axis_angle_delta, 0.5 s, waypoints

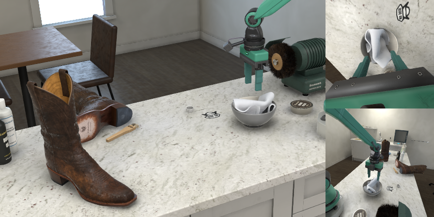R 295 4 1056, 0 0 -100, 61 -79 0, 61. Camera 6 1602 1698, 33 -85 -41, -94 -33 -5

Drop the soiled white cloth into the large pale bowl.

position: 0.0 0.0 4.6; rotation: -0.15 0.87 -0.47 0.2
